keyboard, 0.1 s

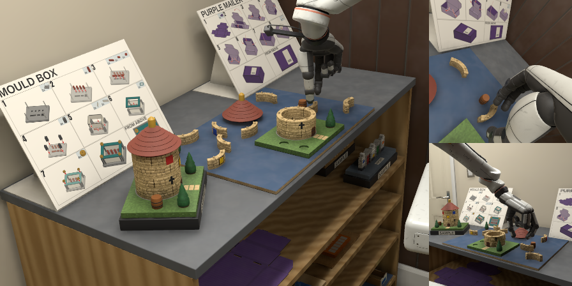R 230 623 1603, 0 100 -1, 27 1 96, 44, tips 21 33 177, 34 99 178, 9 99 178, -14 57 92, -30 56 83. Base. Camera 708, -3 43 90, 100 6 0

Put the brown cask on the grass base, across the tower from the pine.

> a5 f6 w15 q1 ring 0 0 1
